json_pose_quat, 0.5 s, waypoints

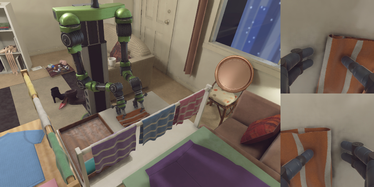R 496 -75 19, -2 0 -100, -100 4 2, 49, tips 0 -34 145, 12 32 146, -12 32 146. L 513 86 19, -3 1 -100, 100 0 -3, 50, tips 0 34 146, 12 -32 147, -12 -33 147. Base. Camera 1388 -613 1004, -63 51 -59, 60 80 5
{"right": {"position": [0.496, -0.075, 0.019], "rotation": [0.009, 0.693, -0.721, -0.007], "gripper": 0.049, "thumb": [0.000, -0.034, 0.145], "index": [0.012, 0.032, 0.146], "middle": [-0.012, 0.032, 0.146]}, "left": {"position": [0.513, 0.086, 0.019], "rotation": [0.011, -0.708, -0.706, 0.008], "gripper": 0.050, "thumb": [0.000, 0.034, 0.146], "index": [0.012, -0.032, 0.147], "middle": [-0.012, -0.033, 0.147]}, "base": [0.000, 0.000, 0.000]}

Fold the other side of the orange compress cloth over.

{"right": {"position": [0.447, -0.074, 0.018], "rotation": [0.011, 0.693, -0.721, -0.013], "index": [0.012, 0.032, 0.147], "middle": [-0.012, 0.033, 0.146]}, "left": {"position": [0.446, 0.087, 0.019], "rotation": [0.013, -0.708, -0.706, 0.009], "gripper": 0.049, "thumb": [0.000, 0.033, 0.145], "index": [0.012, -0.033, 0.147]}}
